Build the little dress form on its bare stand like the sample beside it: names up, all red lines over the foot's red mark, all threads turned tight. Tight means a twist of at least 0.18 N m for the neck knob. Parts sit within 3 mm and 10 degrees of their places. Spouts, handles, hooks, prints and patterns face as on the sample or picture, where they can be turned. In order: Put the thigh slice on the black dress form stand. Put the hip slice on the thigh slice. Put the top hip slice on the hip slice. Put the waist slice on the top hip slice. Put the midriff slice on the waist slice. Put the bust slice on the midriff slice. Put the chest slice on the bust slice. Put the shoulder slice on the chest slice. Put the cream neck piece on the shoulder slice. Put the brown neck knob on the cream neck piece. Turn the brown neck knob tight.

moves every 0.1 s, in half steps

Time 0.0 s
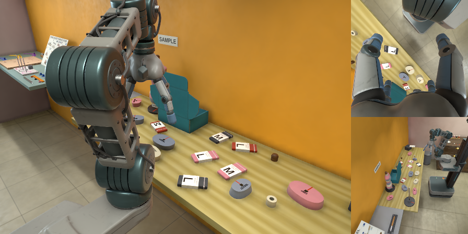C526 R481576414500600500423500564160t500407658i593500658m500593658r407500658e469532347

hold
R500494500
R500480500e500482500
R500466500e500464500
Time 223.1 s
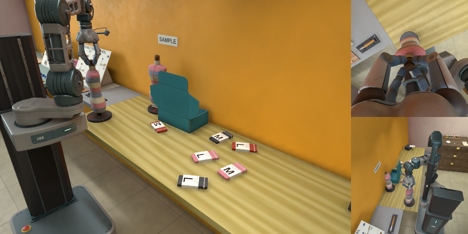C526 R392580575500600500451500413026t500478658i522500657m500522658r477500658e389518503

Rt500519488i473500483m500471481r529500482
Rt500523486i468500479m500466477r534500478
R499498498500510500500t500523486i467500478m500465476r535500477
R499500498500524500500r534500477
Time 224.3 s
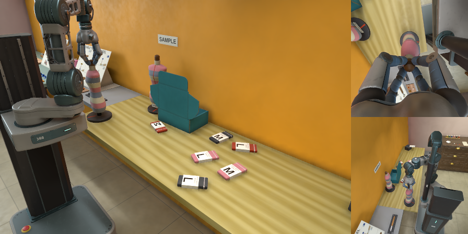C526 R392581575500600501407500536022t500480656i520500656m500521656r479500656e389518503

R500502500498604501500
R500502500498604501500
R502500499499604498500
R502500499500604500500
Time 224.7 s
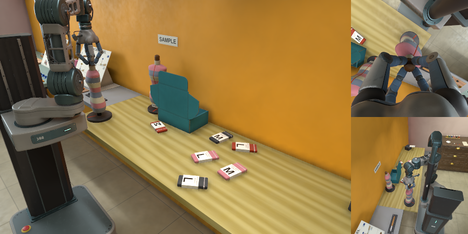C526 R392581575500600500459500591022t500480656i520500656m500521656r479500656e389518503

R502500499500604500500
R502500499498604501500
R502500499498604501500
R502500499500604500500
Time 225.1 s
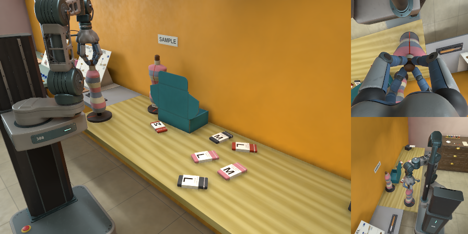C526 R392581575500600500526500597022t500480656i520500656m500521656r479500656e389518503

R502500499500604500500
R502500499500604500500
R502500499500606500500
R502500499500606500500
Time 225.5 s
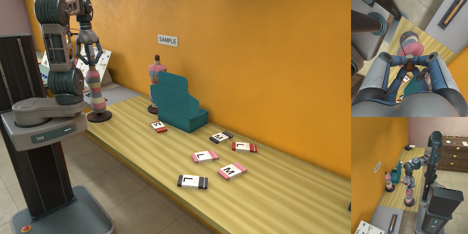C526 R392581575500600500586500550022t500480656i520500656m500521656r479500656e389518503

R502500499501604502500
R500500497501604502500
R500500497500604500500
R500500497498604501500
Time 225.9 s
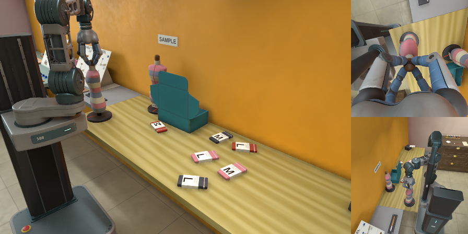C526 R392581575500600500594500467022t500480656i520500656m500521656r479500656e389518503

R500500497500606500500
R500500497500606500500
R500500497500596500500
R500500497500582500500
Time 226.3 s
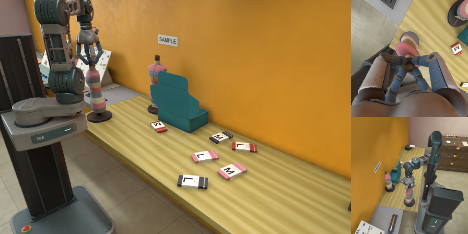C526 R392581575500600500554500416022t500479656i520500656m500520656r479500656e388518503

R500500497500562500500t500512494i482500490m500481489r519500490
R500500497500540500500t500501500i501500500m500501500r501500500
R499500498500520500500t500498500i502500500m500502500r498500500
R499500498500508500500t500496500i504500500m500504500r496500500
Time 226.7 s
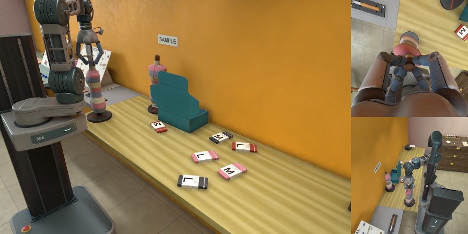C526 R392581575500600500524500403027t500477656i523500656m500523657r477500657e388518503

Rt500493500i506500500m500508500r493500500
Rt500492500i508500500m500509500r491500500
R500500500t500494501i506500501m500506501r494500501
Ri504500501
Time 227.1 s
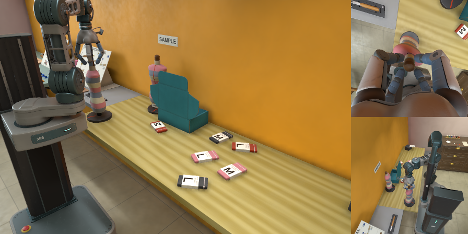C526 R392581575500600500524500403043t500469657i530500657m500531657r469500657e388518503

hold
R500500500
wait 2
R500498500500484500500
R500496500500464500500
R500498500500434500500
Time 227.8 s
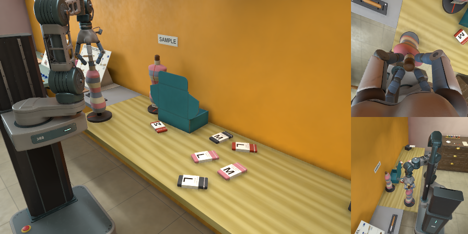C526 R392581575500600500536500407044t500469657i531500657m500531657r469500657e388518503

R500500500500406500500
R500500500500394500500
R500498500500392500500
R500498500500392500500
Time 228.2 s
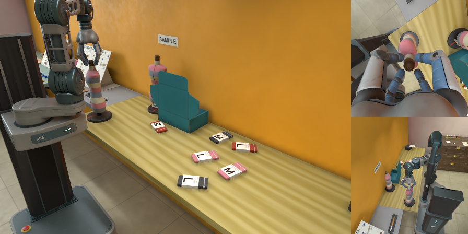C526 R392581575500600500590500456044t500469657i531500657m500531657r469500657e388518503

R500500500500392500500
R500500500500392500500
R500500500500392500500
R499500498500390500500
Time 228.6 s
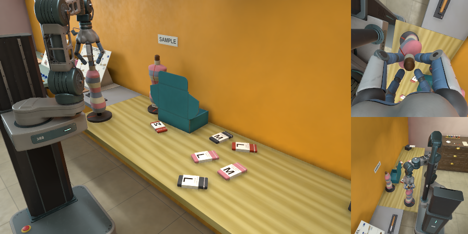C526 R392580575500600500594500535044t500469657i531500657m500531657r469500657e389518503

R499500498500390500500
R500500500500392500500
R500500500500392500500
R500500500500392500500
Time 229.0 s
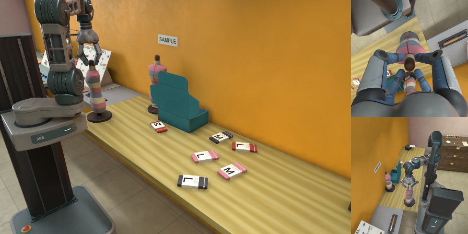C526 R392581575500600500538500593044t500469657i531500657m500531657r469500657e389518503

R500500500500392500500
R500500500500392500500
R500500500499392498500
R500500500499392498500
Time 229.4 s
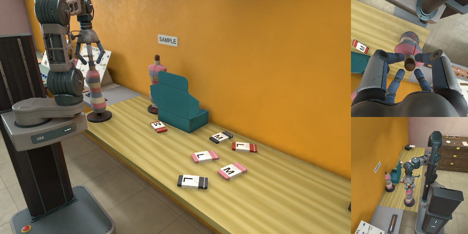C526 R393581575500600500459500591044t500469657i531500657m500531657r469500657e389518503

R497500500500392500500
R500500500500392500500
R500498500500392500500
R500500500500392500500
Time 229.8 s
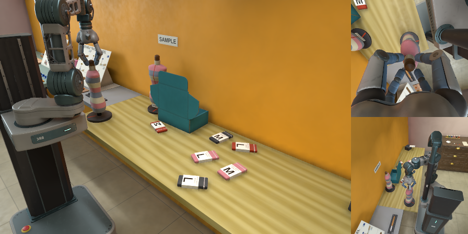C526 R392580575500600500406500533044t500469657i531500657m500531657r469500657e389518503

R500500500500392500500
R499500498500392500500
R497500500502392499500
R500500500502390499500
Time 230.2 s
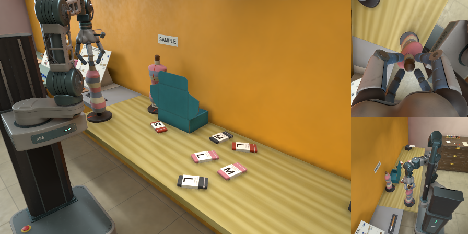C526 R392581575500600500407500463044t500469657i531500657m500531657r469500657e389518503

R502500499500394500500
R500500500500410500500
R500500500500430500500
R500498500500460500500
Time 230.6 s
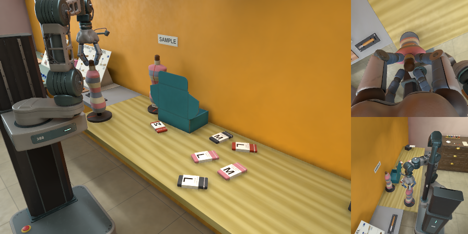C526 R392581575500600500460500408044t500469657i531500657m500531657r469500657e389518503

R500498500500486500500
hold
Rt500504500i496500500m500495500r505500500
hold
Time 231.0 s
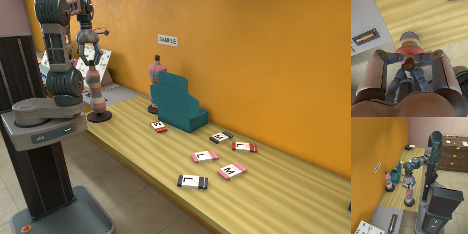C526 R392580575500600500466500406042t500469657i531500657m500530658r469500657e389518503

Rt500504500m500495500
Rt500504500i496500500m500495500r505500500
Rt500504500i496500500m500495500r505500500
Rt500504500m500495500
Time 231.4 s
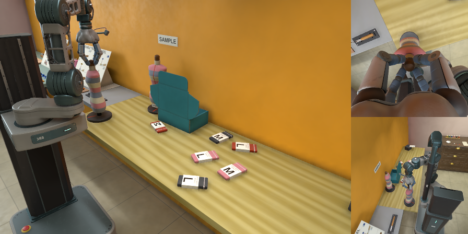C526 R392580575500600500465500406031t500475657i526500657m500524658r475500657e389518503

Rt500505500i496500500m500495500r505500500
Rt500504500i496500501m500499500r499500500
Rt500499500r499500500
Rt500505498i494500497m500491496r509500496
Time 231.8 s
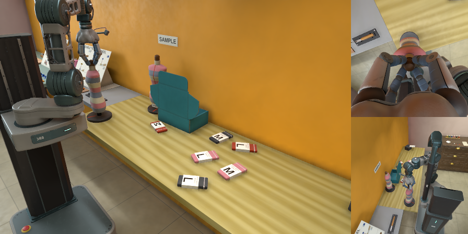C526 R392580575500600500465500406027t500477658i522500658m500523658r476500658e389518503

Rt500514493i480500489m500476488r524500488
Rt500520490i473500483m500468482r531500483
Rt500519490
Rt500521488i470500481m500467479r532500480
Rt500523487i467500478m500464476r535500478
Rt500525485i464500475m500461472r538500474
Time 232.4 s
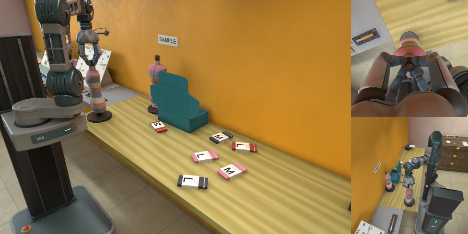C526 R392581575500600500466500406023t500479656i521500657m500521657r479500657e389518503

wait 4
R502496499
hold
hold
R502498499500518500500
R502502499500536500500
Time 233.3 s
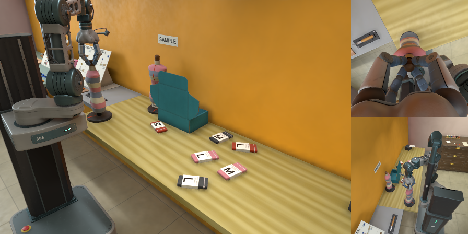C526 R392581575500600500462500408022t500479656i520500657m500521657r479500657e389518503

R500502500500552500500
R500502500500564500500
R500502500500568500500
R500502500499568498500
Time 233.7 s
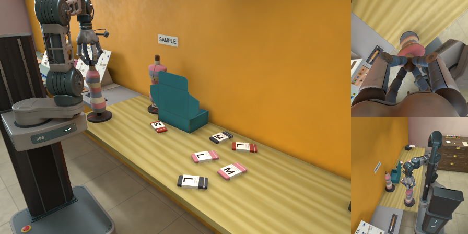C526 R392581575499600500423500437022t500479656i520500656m500521657r479500657e389518503

R500504500499558498500
R500506500500548500500
R502508499500542500500
R502508499500538500500
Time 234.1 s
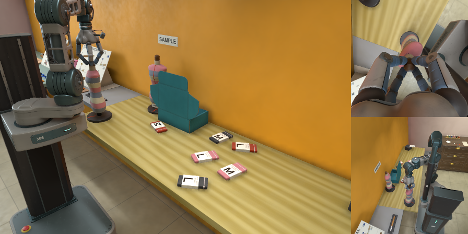C526 R392581575500600500407500463022t500480656i520500656m500521657r479500657e389518503

R500506500499524498500
hold
hold
R502506499500504500500
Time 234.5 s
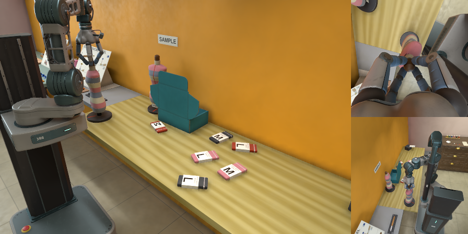C526 R392581575500600500404500472022t500479656i520500656m500520657r479500657e389518503

hold
hold
R500506500497530500500
R500506500498556501500
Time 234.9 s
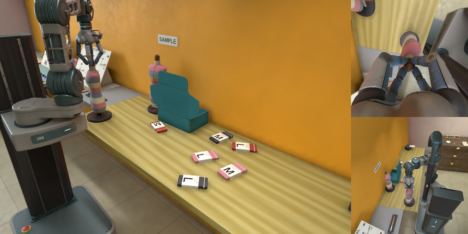C526 R392581575500600500401500486022t500479656i520500656m500520657r479500657e389518503

R500506500500556500500
R502506499499544498500
R500506500497526500500
R500506500500512500500
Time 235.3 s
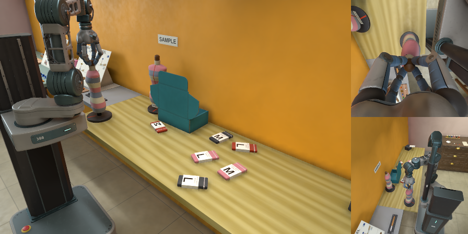C526 R392581575500600500401500511022t500480656i520500656m500520657r479500657e389518503

hold
hold
R502506499497530500500
R502506499498556501500
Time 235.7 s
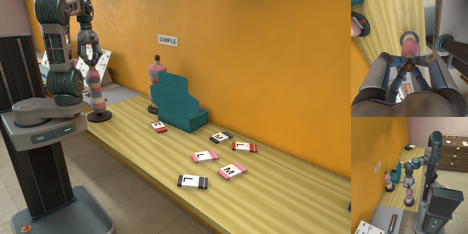C526 R392581575500600500403500524022t500480656i520500656m500520657r479500657e389518503

R502506499500558500500t500524486i464500474
R502506499500546500500
R500506500497528500500
hold
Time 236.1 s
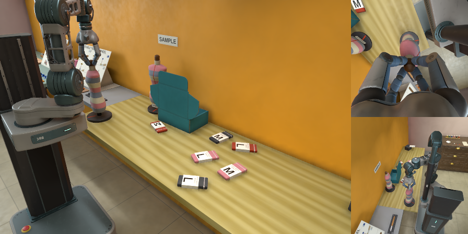C526 R392581575500600500412500548021t500480656i520500656m500520657r479500657e389518503

R502504499500506500500
R502504499
hold
hold
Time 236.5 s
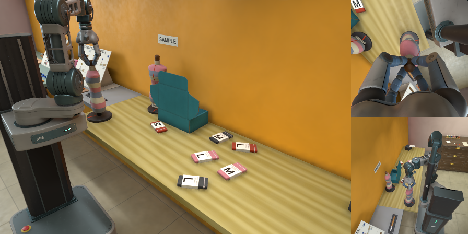C526 R392581575500600501412500548021t500480656i520500656m500520657r479500657e389518503

R502500499499502498500
R502498499499500498500t500518491i472500482m500469481r530500482
Rt500506497i490500495m500489495r511500495
Rt500499500i501500500m500501500r499500500
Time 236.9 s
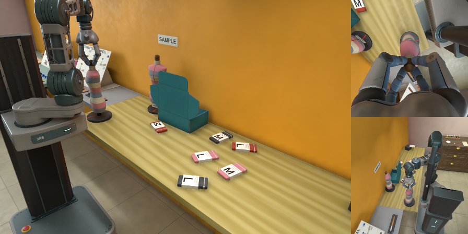C526 R392581575500600500412500547022t500480656i520500656m500521657r479500657e389518503

Rt500497500i503500500m500503500r497500500
R500498500500502500500t500495500i505500500m500504500r495500500
Rt500481500i518500500m500518499r482500499
R500500500t500471501i529500500m500532498r471500499
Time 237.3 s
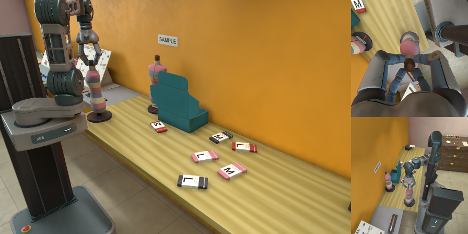C526 R392581575500600500412500548045t500468657i531500657m500532658r468500657e389518503

Rt500473501i528500501m500528499r473500500
Rm500518500
Rm500506500
hold
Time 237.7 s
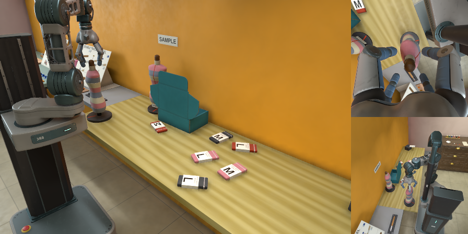C526 R392581575500600500412500548089t500446657i553500658m500554657r447500657e389518503

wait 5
R500502500
hold
hold
hold
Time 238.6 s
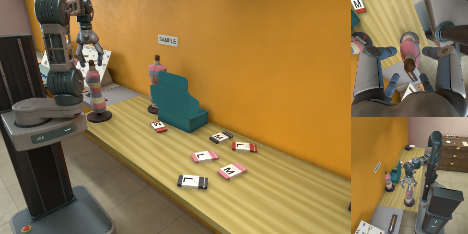C526 R392581575500600500412500548090t500446657i554500658m500554657r446500657e389518503

R499488498
R499476496
R504474482500498500500
R511482467500494500500
